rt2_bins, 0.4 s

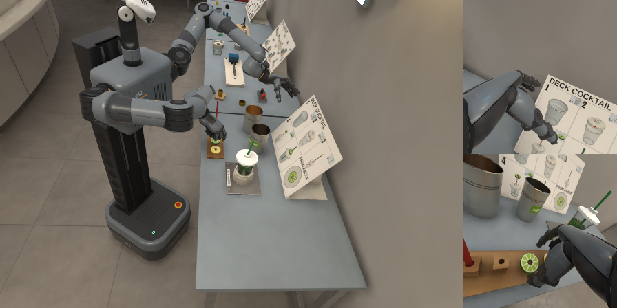R 331 186 63, -1 13 -99, 100 -1 -1, 40, tips 17 8 123, 27 85 125, 6 44 75, -13 40 67. L 550 447 253, 77 -28 -57, -35 -94 -1, 96, tips 17 13 122, 29 -106 123, 6 -107 125, -18 -107 121. Base. Camera 806 -683 960, -28 65 -71, 86 50 12

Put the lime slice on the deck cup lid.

0 129 131 109 128 128 128 148 128 128 128 128 128 128 128 128 128 128 128 128 128 128 128 128 128 128 0 128 128 128 128 128 128 128 128 128 128 128 128 128 128 128
